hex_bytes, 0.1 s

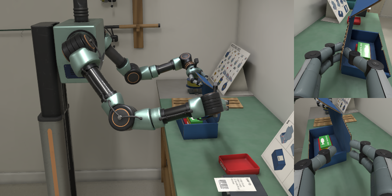R 271 468 1310, 23 34 91, 97 -2 -24, 25, tips 0 -21 146, 12 21 147, -12 20 147. L 278 487 1685, 27 34 -90, -96 2 -28, 0, tips 0 8 145, 12 -6 147, -12 -8 146. Base. Camera 664, -1 31 95, 100 2 0

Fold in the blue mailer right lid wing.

7FB80980A7F780E7EACCD800800800800800800800800800800800800800800800FFF800800800800800800800800800800800800
